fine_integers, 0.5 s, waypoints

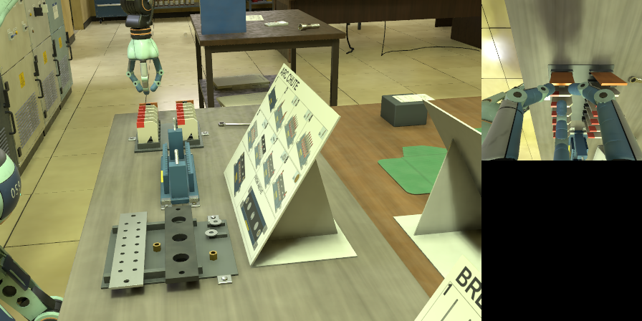R 379 403 127, 0 0 -100, 86 -50 0, 26, tips 0 -21 146, 18 10 146, -18 10 147. Base. Camera 448 -1238 530, 12 92 -37, 99 -14 -3
37927,40310,12651,27213,15622,24,2576,0,-2119,14628,1794,1028,14650,-1807,1024,14661,0,0,0

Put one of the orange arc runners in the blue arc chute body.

38005,40730,8227,27216,15648,69,2649,0,-2136,14623,1858,1041,14677,-1854,1039,14676,-6,-1,0
